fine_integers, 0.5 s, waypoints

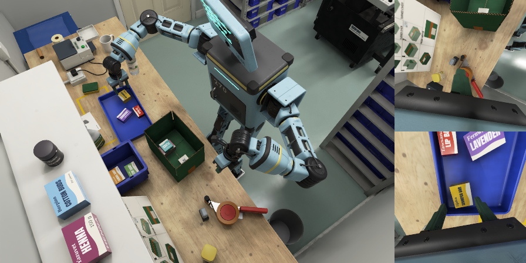R 451 -504 88, 0 0 -100, 100 4 0, 66. L 405 298 307, 34 -9 -94, -94 0 -34, 0. Base. Camera 722 586 1398, -29 -39 -87, -78 63 -2
45149,-50402,8768,-21696,-22687,-53,6587,40523,29828,30738,-20546,20796,-4596,0,0,0,0

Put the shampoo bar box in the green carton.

45464,-50655,2487,-21592,-22706,-131,6887,40518,29831,30746,-20544,20795,-4599,0,-8,13,-2
